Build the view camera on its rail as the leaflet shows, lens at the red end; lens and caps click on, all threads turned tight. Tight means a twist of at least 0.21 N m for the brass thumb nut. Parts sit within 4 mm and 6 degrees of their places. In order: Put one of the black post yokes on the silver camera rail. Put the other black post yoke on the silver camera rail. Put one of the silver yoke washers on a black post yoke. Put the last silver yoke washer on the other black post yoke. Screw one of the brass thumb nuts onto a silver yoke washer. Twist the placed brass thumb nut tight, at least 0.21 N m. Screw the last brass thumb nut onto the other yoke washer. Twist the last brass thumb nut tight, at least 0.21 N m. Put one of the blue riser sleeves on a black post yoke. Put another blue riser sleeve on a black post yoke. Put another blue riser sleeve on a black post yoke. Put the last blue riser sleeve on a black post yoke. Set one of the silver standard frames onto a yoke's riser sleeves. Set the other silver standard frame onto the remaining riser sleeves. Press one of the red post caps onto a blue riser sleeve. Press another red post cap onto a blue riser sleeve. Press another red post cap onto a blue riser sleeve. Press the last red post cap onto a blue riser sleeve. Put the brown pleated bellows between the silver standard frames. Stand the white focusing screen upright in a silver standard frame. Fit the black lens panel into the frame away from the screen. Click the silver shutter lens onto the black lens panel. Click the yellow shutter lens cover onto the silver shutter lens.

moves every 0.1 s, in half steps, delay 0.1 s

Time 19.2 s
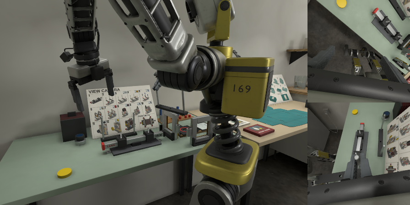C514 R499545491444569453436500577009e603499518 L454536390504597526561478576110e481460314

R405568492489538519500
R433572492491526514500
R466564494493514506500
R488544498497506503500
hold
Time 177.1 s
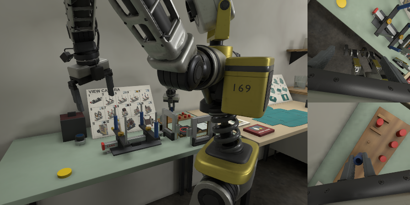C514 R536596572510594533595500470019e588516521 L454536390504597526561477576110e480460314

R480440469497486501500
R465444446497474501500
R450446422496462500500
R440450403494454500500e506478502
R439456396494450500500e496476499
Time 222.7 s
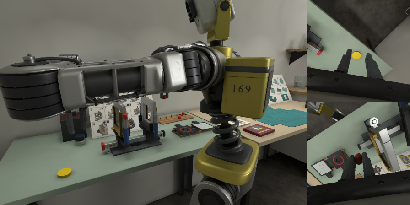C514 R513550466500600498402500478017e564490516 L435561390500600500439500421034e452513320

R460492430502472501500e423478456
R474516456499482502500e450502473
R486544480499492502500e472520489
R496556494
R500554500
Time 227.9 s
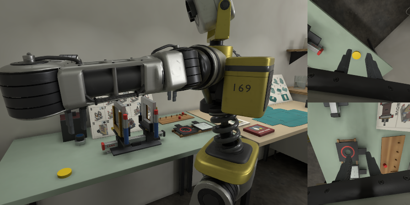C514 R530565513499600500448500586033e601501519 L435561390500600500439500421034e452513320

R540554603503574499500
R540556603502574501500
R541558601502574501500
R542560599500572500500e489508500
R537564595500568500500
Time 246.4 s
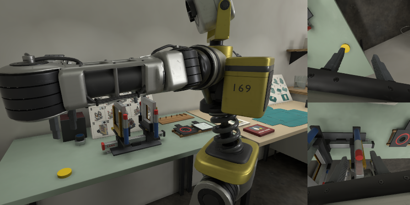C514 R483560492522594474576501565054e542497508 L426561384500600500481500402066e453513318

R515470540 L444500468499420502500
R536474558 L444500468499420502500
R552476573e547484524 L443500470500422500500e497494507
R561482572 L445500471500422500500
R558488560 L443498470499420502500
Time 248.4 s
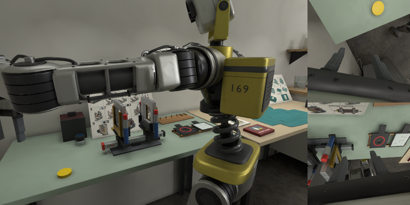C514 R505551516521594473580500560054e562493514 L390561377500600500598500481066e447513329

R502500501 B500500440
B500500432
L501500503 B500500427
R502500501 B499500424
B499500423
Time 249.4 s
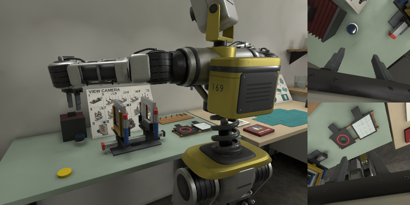C514 R573551527504594466599500512054e621493498 L404561464500600499575499434066e429513394

R498500499 L498500499 B500500456
B500500467
L499500497 B500500478
R498500499 L499500497 B500500490
R496500500 L497500497
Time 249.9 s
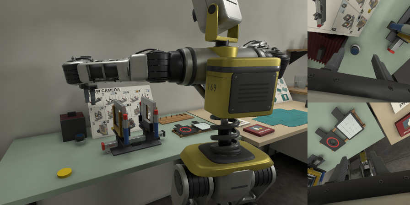C514 R591551524499594466600500499054e636493487 L415561484500600500566500425066e430513414

hold
hold
hold
L463496514508472501500
L426494528516442502500
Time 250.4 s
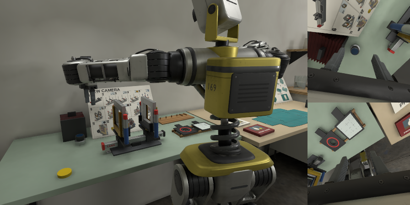C514 R590551524500594466600500499054e636493487 L414561484500600500568500426066e430513414

L413492532520428499500
L417492528523424496500
R500500500 L427496524523422496500
L438500522522422498500
L448506519522422498500
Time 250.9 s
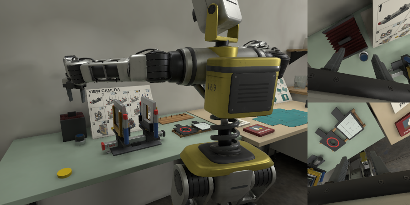C514 R590551524500594466600500499054e636493487 L393559491496598518599506487066e432513420

L453514517523424496500
L463530514520434497500
L472542513516450497500
L484530509509472499500
L494510504504490500500
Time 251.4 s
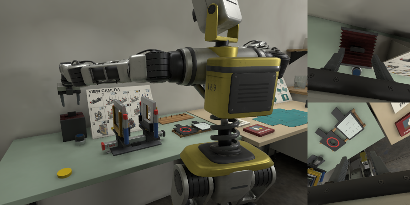C514 R590551524500594466600500499054e636493487 L382566495485594530590500544066e432516420

hold
hold
L499522502
L499544504
L499554504
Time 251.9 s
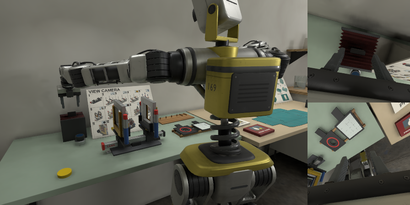C514 R590551524500594466600500499054e636493487 L382570496485594530589500546066e432517420

L497548503
L497538503
L499526502
L500512500
L500504500
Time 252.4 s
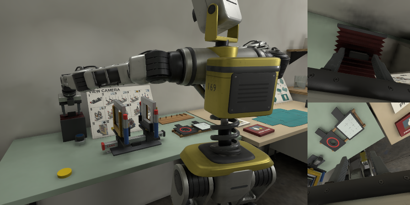C514 R590551524500594466600500499054e636493487 L382580496485594530589500546066e434521423

hold
hold
L500500500500498500460
L500500500500498500460
L500500500500500500460
L500500500500500500490
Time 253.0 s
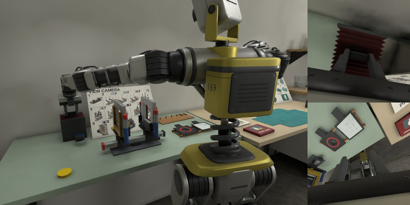C514 R590551524500594466600500499054e636493487 L382580497484594530588500547043e434522423

L500496500500500500490
L500472500500500500490
L501442496502500501500
L506412485506500502500
L509396471507498505500
L517388461509500505500
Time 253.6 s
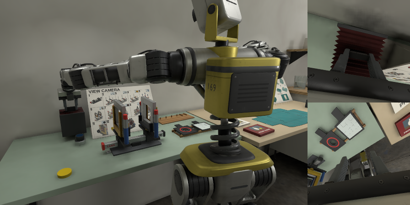C514 R590551524500594465600500499054e636493487 L382569495484593531589500547043e432518418

L530390456509504505500
L544394452508510507500
L554400454506518507500
L567408457502526507500
L579414461499534508500
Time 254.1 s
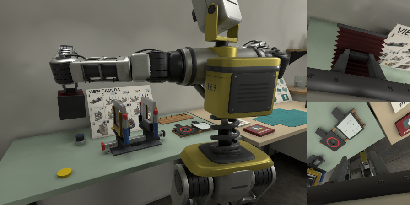C514 R590551524500594465600500499054e636493487 L391541484480590539591503541043e428510397

L592424466497542507500
L601432470495550507500
L610442475493556506500
L615450479492560505500
L620458481490564505500
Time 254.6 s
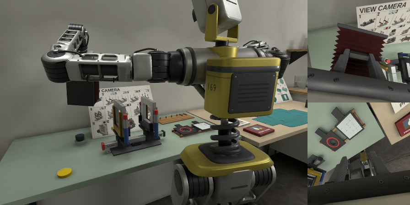C514 R590551524500594465600500499054e636493487 L416522474490590542599510502043e429506388

L623464480490568503500
L625470479490570498500
L627476480491570496500e500494539
L627482480491570496500e501490543
L626488477491570495500
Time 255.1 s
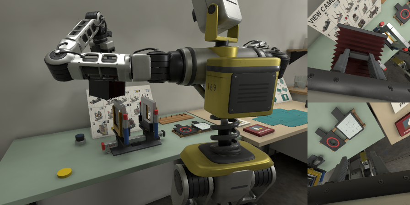C514 R590551524500594466600500499054e636493487 L448513469512594533582509443043e428506395

L614496476493562491500
L594506478493550491500
L564518483496534492500
L535524492498518495500
L514516497499508497500
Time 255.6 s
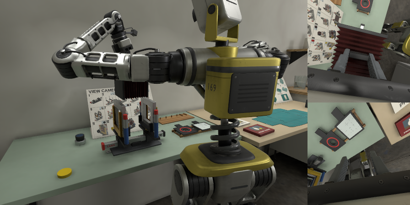C514 R590551524500594466600500499054e636493487 L475514463530594516545501411043e429505404

L503506499
L500500500
hold
hold
L499504502501498498500
L499510502
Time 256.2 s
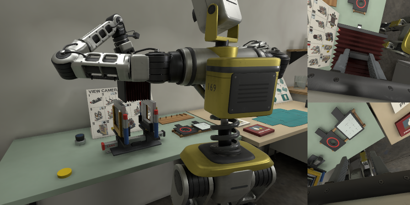C514 R590551524500594466600500499054e636493487 L476516462531594515542500409043e428505404

L500518500
L500526500
L500544500499500497500
L500560500
L500566500
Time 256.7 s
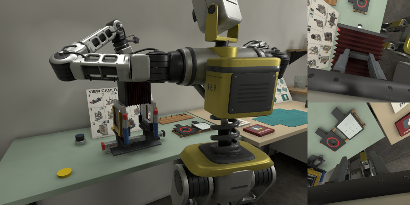C514 R590551524500594466600500499054e636493487 L476523463532593515543500409043e428507399

L501566498
L501566498
L500558500
L500534500
hold
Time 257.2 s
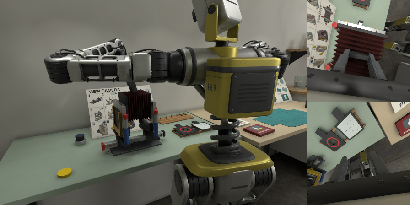C514 R590551524500594466600500499054e636493487 L476541463533593515543500410043e428508392

hold
hold
hold
L498504499
L498512499501500503500
L498514499
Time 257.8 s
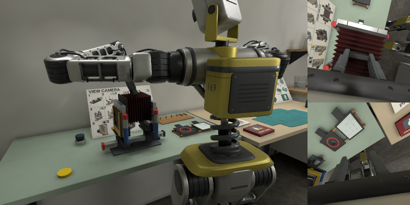C514 R590551524500594466600500499054e636493487 L476543463533593515543500410043e428508391

L500512500
L500510500
L500510500
L500506500
hold
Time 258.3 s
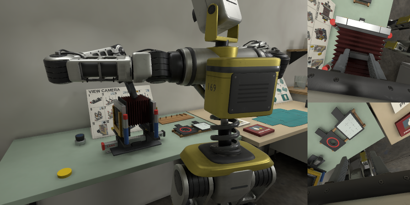C514 R590551524500594466600500499054e636493487 L476547463531594515543500410043e428509390

hold
L500514500
L500528500
L501530498
L501522498
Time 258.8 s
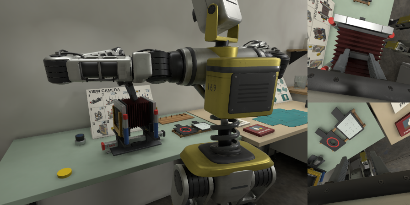C514 R590551524500594466600500499054e636493487 L476550463531594515543500410043e428509390

L500510500
hold
hold
L500500500
R497504501502498501500 L500502500500500500516
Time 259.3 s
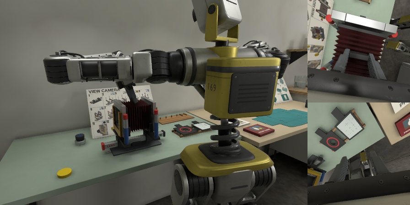C514 R590551524500594466600500499054e636493487 L476553463531594515543500410043e428509390

R487528512507490503500
R474556522515480506500 L498498499
R463580531523472507500 L491476496
R457592535528468506500 L482454496
R454596536528466506500 L479452505
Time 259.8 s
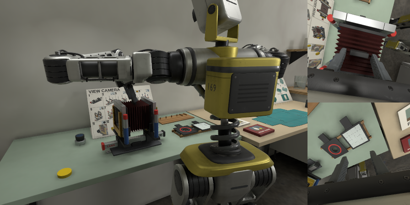C514 R584564529501598478599503516054e633497489 L475550462531594515543500410059e428509389

R454596538526466505500 L474466522495498502500
R456598537522472504500 L464490555489492507500
R462598533520478503500 L456512582486486514500e500520596
R475592521514484503500 L453536596483478523500e510518615
R488576510508492501500 L457554597481472533500e520522617
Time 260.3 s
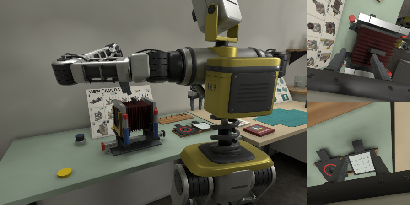C514 R572590538500600498591501541054e623509492 L466546475524597509550496413059e428511402

R496546505 L466570585483472534500
L476574570489476530500
L485550539495486519500
hold
hold
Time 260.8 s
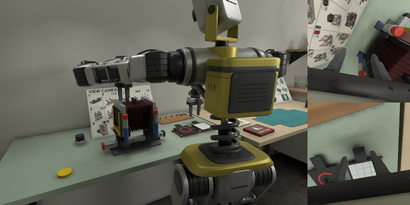C514 R572598539500600500590500543054e619515492 L459561493500600500566500425059e434517426

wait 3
R500500500
hold
hold
R500522500
R500544500
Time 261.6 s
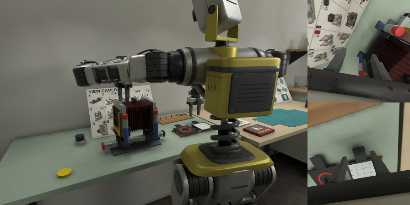C514 R572598539500600500590500543054e619515492 L459561492500600500566500425059e434517425

R500554500
R497550501500498500500
R500540500
R500526500
R500512500
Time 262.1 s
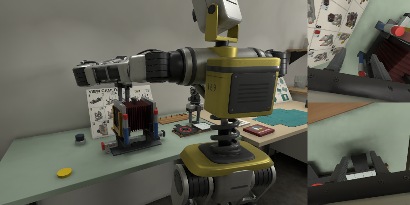C514 R571610539500600500590500543054e615523491 L459561492500600500566500425059e434517425

hold
hold
R502500501500500500460
R502500501500500500460
R500500500500500500460
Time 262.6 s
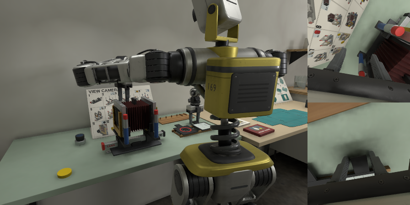C514 R572612539500600500590500543035e615524491 L459561492500600500566500425059e434517425

R500500500500500500490
R500496500500500500490
R500472500500500500490
R498444499
R486418491498494506500
R471406476496486516500e537444503
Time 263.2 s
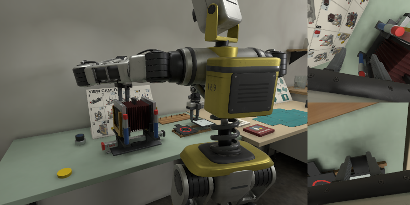C514 R571604539499600500590500544035e617520492 L459561492500600500566500425059e434517425

R451402460496476526500e548446497
R434406448496468535500e544460495
R423410439497460542500
R418414433499456547500
R417416430503456550500
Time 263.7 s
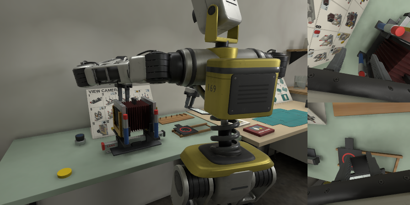C514 R555579526471595494570525567035e629509491 L459561492500600500566500425059e434517425

R417420426504454551500
R415420425506454552500
R415420425509456555500
R417418426511460555500
R419418425513462556500
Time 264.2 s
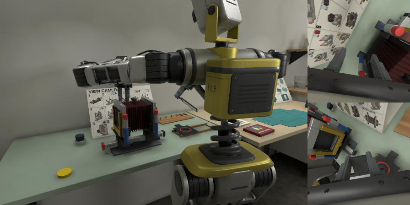C514 R532557506434573480520541589035e635512489 L459561492500600500566500425059e434517425

R421416425515464557500
R422414428517468558500
R424410429515472557500
R426408429515476557500
R429408433514480554500
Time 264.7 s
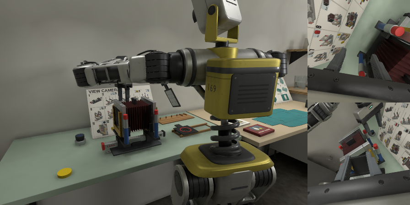C514 R511533486413536465473525593035e630523489 L459561492500600500566500425059e434517425

R433408439513484552500
R443420447509490544500
R455442460506494534500
R473480475502496522500
R485516488500498513500
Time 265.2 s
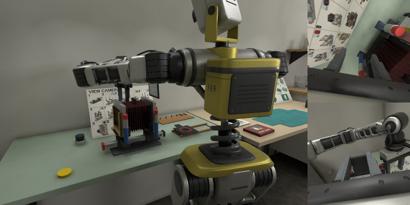C514 R496513472410503457457501590035e614534489 L459561492500600500566500425059e434517425

R495538496
R499544497
R501530498
hold
hold
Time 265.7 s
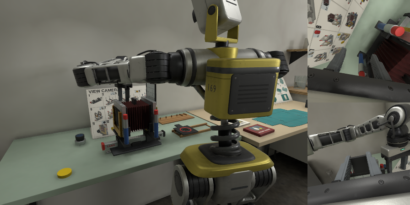C514 R495521471410500457457500590035e612543485 L459561492500600500566500425059e434517425

hold
R496502499503500499500
R491506495503500497500
R493512495
R498514499
R500510500
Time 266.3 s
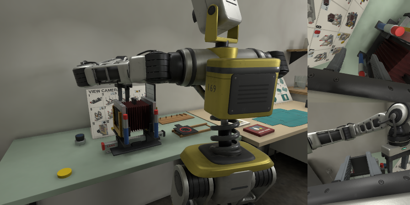C514 R494522470410502457457499590035e612542485 L459561492500600500566500425059e434517425

hold
hold
R499496502
R500486500
R500484500
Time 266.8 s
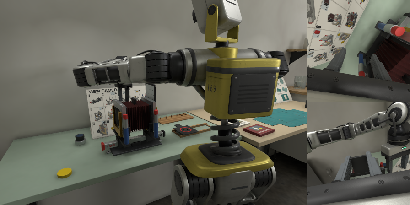C514 R494522471410502457457499590035e612542485 L459561492500600500566500425059e434517425

hold
hold
hold
R499504502e500496500
R499508504500498500500
R499514504
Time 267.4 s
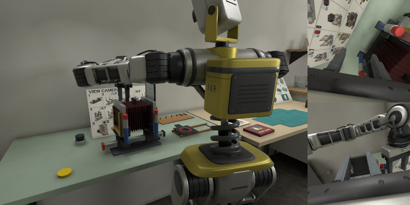C514 R494521471410502457457499590035e612541486 L459561492500600500566500425059e434517425

R500516500 L500502500
R501510498
hold
hold
R498496499
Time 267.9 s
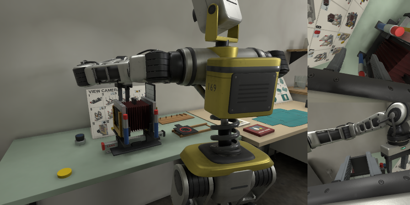C514 R494523471410502456456499590035e611542485 L459561492500600500566500425059e434517425

R500488500
R500486500
R501492498
hold
hold
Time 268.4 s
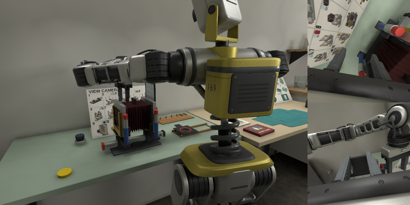C514 R493521471410502456456499590035e611540486 L459561492500600500566500425059e434517425

R501504498500502500500
R503508497
R503512499
R501514498
R498510499
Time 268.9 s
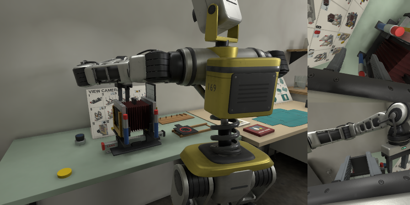C514 R494523471410502457457499590035e612541485 L459561492500600500566500425059e434517425

hold
R498508499
hold
R500506500
R498496499
R498486499
R500484500
hold
